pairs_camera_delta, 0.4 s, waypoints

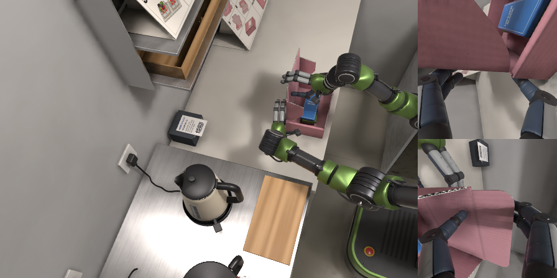R 298 -192 1338, -79 -3 61, -52 -50 -69, 72, tips 0 -45 146, 12 44 147, -12 44 147. L 292 -106 1460, 26 -74 62, 23 67 70, 88, tips 0 53 145, 12 -52 147, -12 -52 146. Base. Camera 1386, -16 -44 -88

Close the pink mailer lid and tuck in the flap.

R: position x=+0 y=+1 z=+4 rotation rx=-0.1 ry=+0.0 rz=-0.1 grip=-1 thumb thumb_x=+0 thumb_y=+0 thumb_z=+0 index index_x=+0 index_y=+0 index_z=+0 middle middle_x=+0 middle_y=+0 middle_z=+0 | L: position x=+2 y=-2 z=+2 rotation rx=-0.1 ry=-0.1 rz=+0.1 grip=+1 thumb thumb_x=+0 thumb_y=+0 thumb_z=+0 index index_x=+0 index_y=+0 index_z=+0 middle middle_x=+0 middle_y=+0 middle_z=+0 | base forward=+0 left=+0 turn_left=+0.0
